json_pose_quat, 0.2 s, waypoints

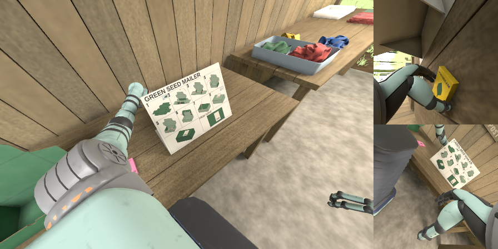R 384 -225 142, 0 0 -100, 17 99 0, 76, tips 13 -5 104, 17 84 105, 3 83 105. L 496 620 15, 48 22 -85, -41 91 0, 63, tips 13 -2 104, 18 -78 105, 4 -78 105. Base. Head 40 44. Camera 132 54 561, 44 46 -77, 64 -77 -10
{"right": {"position": [0.384, -0.225, 0.142], "rotation": [0.002, 0.086, 0.996, -0.002], "gripper": 0.076, "thumb": [0.013, -0.005, 0.104], "index": [0.017, 0.084, 0.105], "middle": [0.003, 0.083, 0.105]}, "left": {"position": [0.496, 0.620, 0.015], "rotation": [0.268, -0.204, 0.940, 0.058], "gripper": 0.063, "thumb": [0.013, -0.002, 0.104], "index": [0.018, -0.078, 0.105], "middle": [0.004, -0.078, 0.105]}, "base": [0.000, 0.000, 0.000], "head": [0.699, 0.766]}

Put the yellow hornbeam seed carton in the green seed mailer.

{"right": {"index": [0.017, 0.083, 0.105]}, "left": {"gripper": 0.055, "thumb": [0.013, -0.007, 0.104], "index": [0.018, -0.073, 0.105], "middle": [0.004, -0.073, 0.105]}, "base": [0.000, 0.000, -0.001], "head": [0.698, 0.766]}
